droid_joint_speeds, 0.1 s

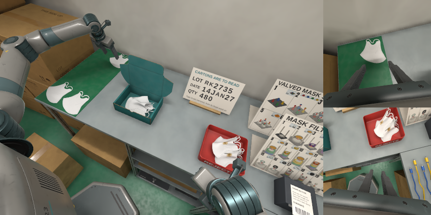R joints 107 59 -95 130 95 -80 67, 500 -245 161, 20 15 -97, 9 -99 -14, 31. L joints 85 75 -77 84 74 -81 31, 635 676 119, 32 19 -93, 39 -92 -5, 85. Torso joints 657. Base. Camera 296 -205 750, 42 43 -80, 77 -63 7

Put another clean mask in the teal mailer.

[0.00, 0.00, 0.00, 0.00, 0.00, 0.00, 0.00, 0.76, 0.05, -0.55, 0.08, -1.18, -0.12, 0.11, -0.06, 0.34, 0.000, 0.000, 0.000, 0.00]
